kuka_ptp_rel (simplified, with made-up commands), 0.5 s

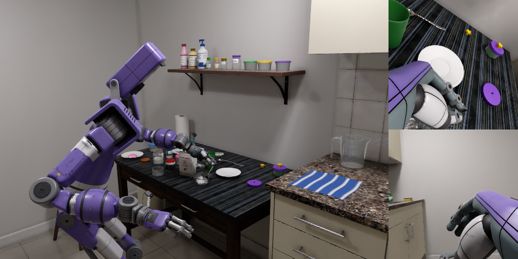R joints -28 23 32 128 -45 -29 128, 321 -489 151, 81 -13 -58, 24 -82 52, 35, tips 15 22 124, 24 72 125, 6 72 125, -10 40 66. L joints 37 57 -30 114 23 -47 134, 541 239 114, 55 -68 -49, -53 -73 42, 0, tips 16 -40 124, 25 -50 125, 6 -53 126, -10 -43 56. Torso joints 425. Base. Camera 249 -1396 710, 11 97 -23, 99 -12 -2

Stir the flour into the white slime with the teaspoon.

R: PTP_REL {A1 -0.03, A2 -0.03, A3 0.00, A4 0.07, A5 -0.02, A6 -0.03, A7 -0.02}
R: GRIP(35.4)
L: PTP_REL {A1 3.60, A2 -2.62, A3 -2.43, A4 -1.94, A5 -0.43, A6 -1.42, A7 -0.63}
L: SET_middle({middle_x 0.4, middle_y 1.7, middle_z -0.8})
